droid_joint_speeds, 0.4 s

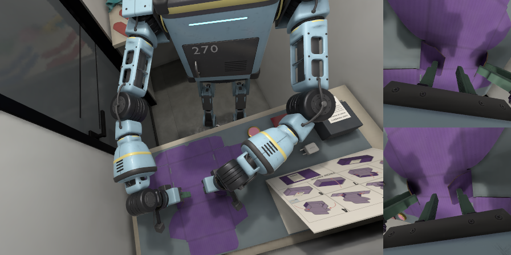R joints 81 14 -74 36 94 -83 -1, 595 -146 63, -13 37 -92, 30 -87 -39, 43. L joints 75 8 -74 63 71 -69 70, 554 -34 64, 13 -36 -92, 30 -87 39, 42. Torso joints 512. Base. Camera 601 33 798, -37 -20 -91, -7 98 -19

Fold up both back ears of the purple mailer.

[0.18, 0.34, -0.28, 0.69, -0.12, -0.02, 0.45, 0.47, 0.21, 0.02, -0.13, 0.22, 0.06, -0.45, 0.29, 0.47, 0.000, 0.000, 0.000, 0.000]
